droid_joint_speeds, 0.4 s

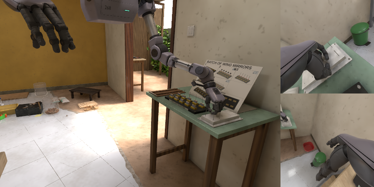R joints -24 96 92 -51 37 142, 454 -448 374, -8 16 -98, 93 37 -1, 96, tips 15 -12 123, 26 105 124, 5 106 125, -16 106 122, -40 102 103. L joints 17 4 63 24 -47 -33, 552 268 18, 0 0 -100, -93 37 0, 3, tips 15 -34 108, 22 -59 110, 5 -44 74, -11 -40 66, -27 -37 59. Torso joints 630. Base. Camera 914 -556 384, -72 62 -30, 65 76 1

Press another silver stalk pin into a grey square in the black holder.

[0.01, -0.01, 0.00, -0.01, 0.01, 0.01, 0.00, 0.000, 0.000, 0.000, 0.000, 0.000, 0.000, 0.000, 0.000, 0.000, 0.000, 0.000, 0.000, 0.000, 0.000, 0.000, 0.02, 0.00, -0.07, 0.02, 0.04, -0.03, 1.00, 0.003, -0.007, 0.000, 0.001, 0.008, 0.000, 0.000, 0.000, 0.000, 0.000, 0.000, 0.000, 0.000, 0.000, 0.000, 0.000, 0.000, 0.000, 0.000]
